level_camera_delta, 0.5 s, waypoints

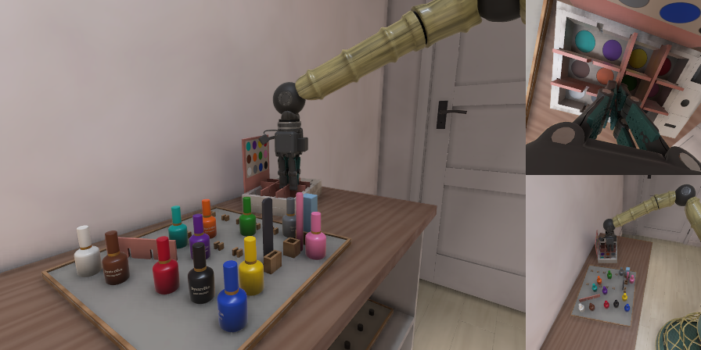R 70 193 776, -1 100 0, 45 0 89, 3. Camera 256, -1 21 98, 100 3 0

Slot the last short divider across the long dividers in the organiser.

R500500500500500500514
